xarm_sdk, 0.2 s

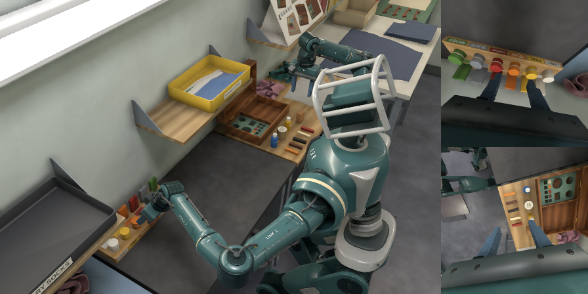R 311 -304 1081, 0 -1 -100, 100 -1 0, 58. L 535 417 913, 57 1 -82, 0 100 1, 53. Base. Camera -134 1045 1958, 40 -65 -65, -85 -52 0
right.set_servo_cartesian([310.8, -303.9, 1081.2, 179.9, 0.3, 89.6])
right.set_gripper_position(450)
left.set_servo_cartesian([534.8, 416.6, 913.4, 179.1, 34.5, 179.7])
left.set_gripper_position(412)
base.move(0.0, 0.0, 0.0)

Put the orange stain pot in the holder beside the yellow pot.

left.set_servo_cartesian([505.3, 413.6, 937.7, 179.3, 32.3, 179.8])
left.set_gripper_position(497)
